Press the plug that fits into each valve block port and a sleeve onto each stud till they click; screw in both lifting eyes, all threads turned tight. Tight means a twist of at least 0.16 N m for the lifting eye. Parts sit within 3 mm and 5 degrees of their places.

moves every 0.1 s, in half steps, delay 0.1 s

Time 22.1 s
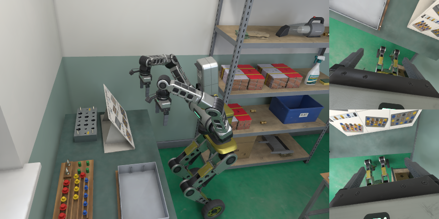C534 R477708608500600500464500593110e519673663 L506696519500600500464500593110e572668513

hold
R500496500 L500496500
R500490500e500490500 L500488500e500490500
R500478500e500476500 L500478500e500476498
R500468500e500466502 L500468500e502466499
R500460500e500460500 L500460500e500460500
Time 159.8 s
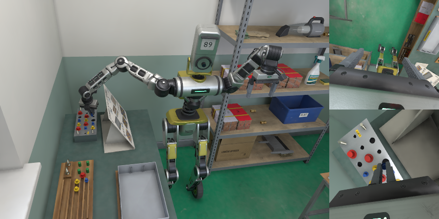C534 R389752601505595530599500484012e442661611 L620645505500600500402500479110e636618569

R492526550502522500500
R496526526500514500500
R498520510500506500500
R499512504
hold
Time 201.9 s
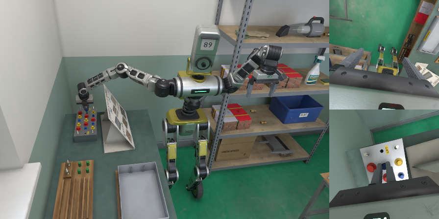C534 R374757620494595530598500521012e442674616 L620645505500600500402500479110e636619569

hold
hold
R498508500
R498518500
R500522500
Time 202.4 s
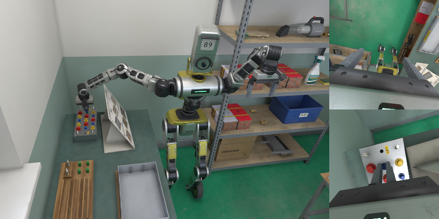C534 R374758620494595530598500520012e442675616 L620645505500600500402500479110e636619569

R500520500
R500520500
R500520502
R500518502
hold
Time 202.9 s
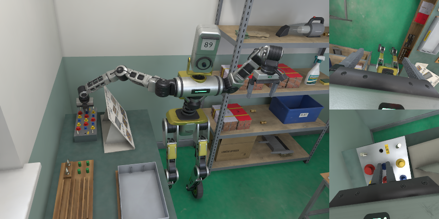C534 R374763620493595531598500521012e441679615 L621645505500600500402500479110e636618569

R500508502
R500496500
R500494500
hold
hold
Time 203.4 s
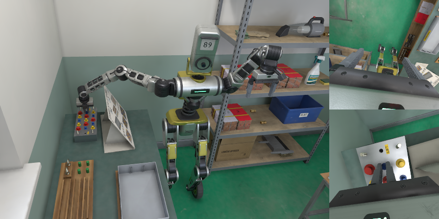C534 R374763620494595530598500521012e441678615 L620645505500600500402500479110e636619569

R502498500
hold
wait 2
R500500500500500500500
hold
hold
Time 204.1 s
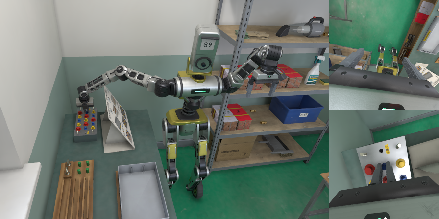C534 R374763620493595530598500521012e441678615 L620645505500600500402500479110e636619569

hold
R500500500500500500520
hold
hold
hold
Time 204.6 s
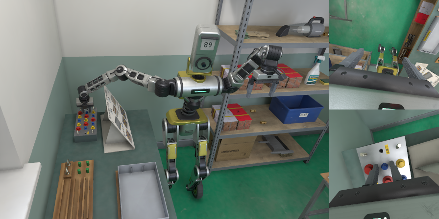C534 R374763620493595530598500521032e441678615 L620645505500600500402500479110e636619569

R500496500
R500480500
R502466492500496500500
R506464468498484500500
R508470440498472500500
R511480412496464499500
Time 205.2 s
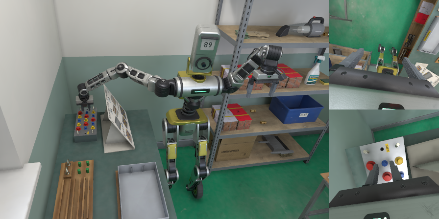C534 R375757617492595529597500526032e442673616 L620645505500600500402500479110e636619569

R513490394497460497500
R515496388497458497500
R517500387497458497500
R517502389497458497500
R517504387497458497500
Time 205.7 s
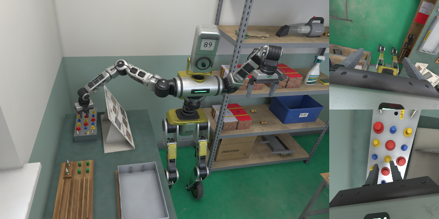C534 R378754589484596522580500559032e441667612 L620645505500600500402500479110e636619569

R517506389497458497500
R517508389497458497500
R517508387499458498500
R517510387499458498500
R517512389497458497500
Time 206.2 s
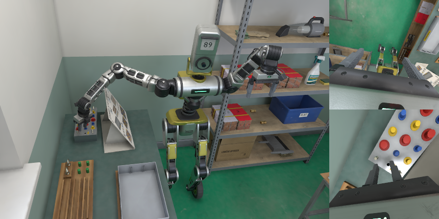C534 R383755558479597512551500586032e436669601 L620645505500600500402500479110e636619569

R517512389497460497500
R519512389499460496500
R519514389499458496500
R519516389499458498500
R518516393499460498500
